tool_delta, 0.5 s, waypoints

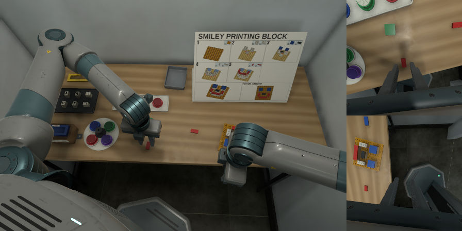R 148 715 176, 0 100 1, -21 1 -98, 34. L -124 828 325, 0 100 0, 98 0 -17, 34. Base. Camera 878, -2 88 47, 100 3 0

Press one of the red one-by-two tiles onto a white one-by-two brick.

R499499500 L501499501 B500500500
